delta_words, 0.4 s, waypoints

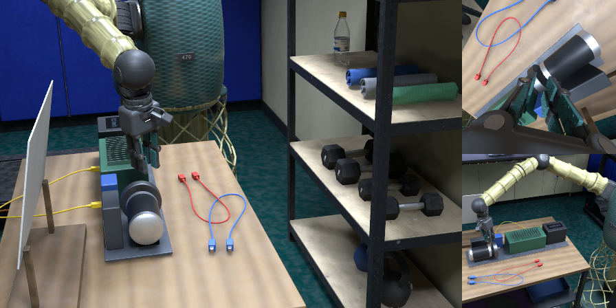R -218 553 1441, 0 98 18, -72 13 -68, 22. Base. Camera 1530, -1 35 94, 100 3 0

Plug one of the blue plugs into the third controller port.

R right 82 down 18 near 53 tipaway 1 cw 23 tipright 9 open 34 B500500500
